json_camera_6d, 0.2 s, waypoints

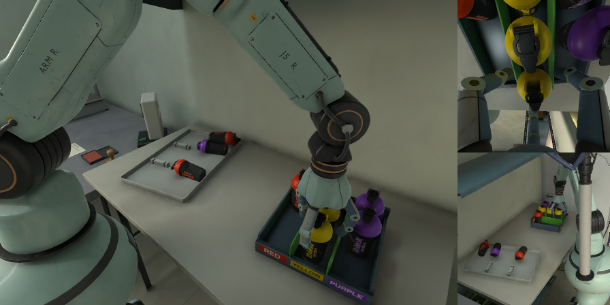R 185 158 519, 6 86 51, 34 47 -82, 75, tips 0 -46 146, 40 23 146, -40 23 146. Base. Camera 516, -5 -86 -51
{"arm": {"position": [0.185, 0.158, 0.519], "rotation": [0.940, -0.220, 0.261, 0.336, 0.469, -0.817], "gripper": 0.075, "thumb": [0.000, -0.046, 0.146], "index": [0.040, 0.023, 0.146], "middle": [-0.040, 0.023, 0.146]}, "base": [0.000, 0.000, 0.000]}

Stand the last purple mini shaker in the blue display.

{"arm": {"position": [0.181, 0.129, 0.509], "rotation": [0.935, -0.227, 0.271, 0.349, 0.466, -0.813], "gripper": 0.076, "thumb": [0.000, -0.046, 0.146], "index": [0.040, 0.023, 0.146], "middle": [-0.040, 0.023, 0.146]}, "base": [0.000, 0.000, 0.000]}
